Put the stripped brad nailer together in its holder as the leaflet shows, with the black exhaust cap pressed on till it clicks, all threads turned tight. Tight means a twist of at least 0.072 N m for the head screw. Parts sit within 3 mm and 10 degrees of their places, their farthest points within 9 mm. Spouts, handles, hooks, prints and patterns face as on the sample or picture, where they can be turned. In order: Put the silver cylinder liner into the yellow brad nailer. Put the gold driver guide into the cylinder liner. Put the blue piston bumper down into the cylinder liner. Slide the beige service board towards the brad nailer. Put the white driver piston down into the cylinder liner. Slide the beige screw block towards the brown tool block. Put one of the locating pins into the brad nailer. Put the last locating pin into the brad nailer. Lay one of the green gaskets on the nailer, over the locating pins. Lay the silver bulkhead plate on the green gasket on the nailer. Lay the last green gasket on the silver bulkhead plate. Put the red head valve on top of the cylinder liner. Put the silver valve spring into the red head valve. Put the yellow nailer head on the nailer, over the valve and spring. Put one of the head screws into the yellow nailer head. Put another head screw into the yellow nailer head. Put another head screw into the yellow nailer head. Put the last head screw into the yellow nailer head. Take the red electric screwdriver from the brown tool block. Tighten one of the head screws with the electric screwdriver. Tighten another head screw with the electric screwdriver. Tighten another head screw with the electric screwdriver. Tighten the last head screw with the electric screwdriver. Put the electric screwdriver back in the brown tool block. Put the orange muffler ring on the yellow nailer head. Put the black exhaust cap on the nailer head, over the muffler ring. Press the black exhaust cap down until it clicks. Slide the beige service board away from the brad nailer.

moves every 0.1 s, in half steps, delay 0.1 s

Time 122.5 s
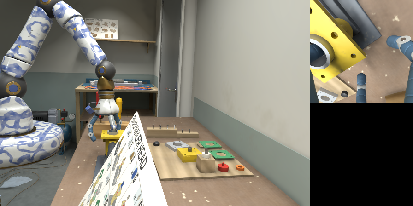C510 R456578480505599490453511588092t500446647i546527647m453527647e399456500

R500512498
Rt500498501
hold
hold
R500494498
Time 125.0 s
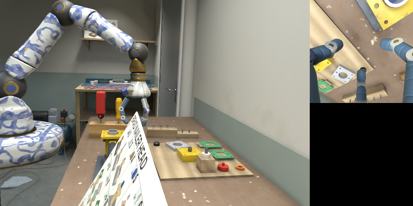C510 R486561483501600495446505584068t500459647i537521647m463521647e411463502

R582534509504492500500t500505500i495498500m505497500e570558499
R578540507504494500500t500505500i495498500m505497500e568560495
R572546507504494500500t500505500i495498500m505497500e562562492
R562556506504494500500t500505500i496497500m505497500e558566490
R554566506504494498500t500505500i496497500m505497500
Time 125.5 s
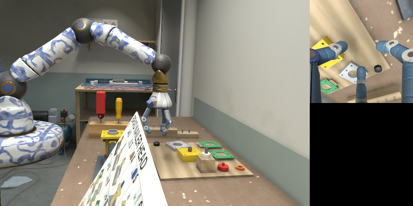C510 R506572485499600498441501581053t500466647i530518647m470517647e430479501

R542572504504496498500t500505500i496497500m506497500
R528574503502496498500t500505500i496498500m506497500
R516564501t500505500i495498500m506497500
R506546502t500505500i496498500m506497499
R500524500t500505500i496497500m506497499
